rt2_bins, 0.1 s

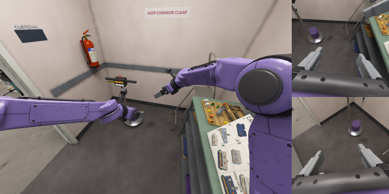R 649 -193 365, 52 43 -74, 64 -77 0, 94. L 530 -7 338, 61 -43 -67, -58 -82 0, 94. Base. Head -9 37. Camera 135 -13 726, 79 -12 -60, -15 -99 0

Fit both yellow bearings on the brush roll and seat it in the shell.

0 128 128 128 128 128 128 0 128 128 128 128 128 128 0 146 128 121 128 128
